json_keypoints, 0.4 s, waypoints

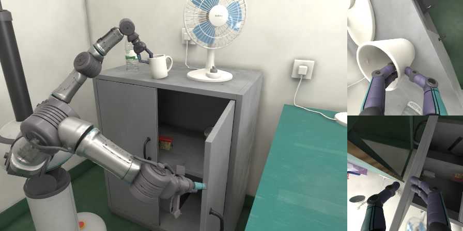R 431 -379 289, 77 35 -53, -60 69 -40, 16, tips 0 -14 96, 8 13 97, -8 13 97. L 436 233 494, 50 7 -86, -85 -12 -51, 0, tips 0 3 92, 8 -7 95, -8 -7 95. Camera 231 -818 677, 27 88 -38, 96 -29 0
{"right": {"points": [338.2, -421.7, 352.6, 441.4, -391.6, 296.3, 420.0, -366.6, 281.9], "thumb": [0.0, -14.0, 95.8], "index": [7.6, 13.3, 96.9], "middle": [-7.6, 13.2, 96.6]}, "left": {"points": [375.8, 224.1, 597.1, 427.6, 231.6, 488.6, 444.6, 233.9, 498.8], "thumb": [0.0, 3.1, 92.3], "index": [7.6, -7.3, 95.0], "middle": [-7.6, -7.0, 95.0]}}

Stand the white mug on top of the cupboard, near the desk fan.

{"right": {"points": [338.2, -421.7, 352.6, 441.6, -391.8, 296.4, 419.8, -366.5, 281.7], "thumb": [0.0, -14.2, 95.8], "index": [7.6, 13.6, 97.0], "middle": [-7.6, 13.7, 97.0]}, "left": {"points": [376.4, 223.6, 595.1, 429.0, 230.9, 487.0, 446.0, 233.3, 497.3], "thumb": [0.0, 4.1, 92.3], "index": [7.6, -8.4, 95.1], "middle": [-7.6, -8.1, 95.0]}}
